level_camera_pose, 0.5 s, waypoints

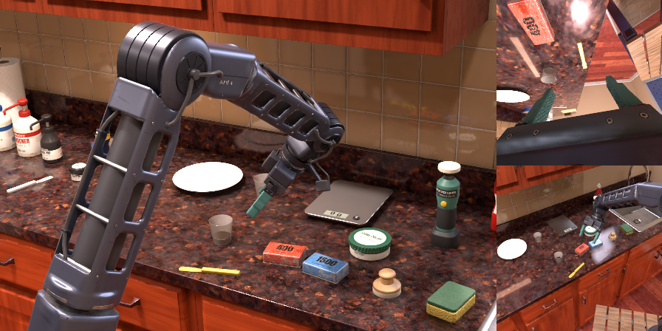R -12 764 1546, -58 80 16, -27 -1 -96, 92. Camera 947, -2 40 92, 100 5 0
R497691636442580516473499404092

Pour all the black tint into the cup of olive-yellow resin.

R486707664431563536454500411083
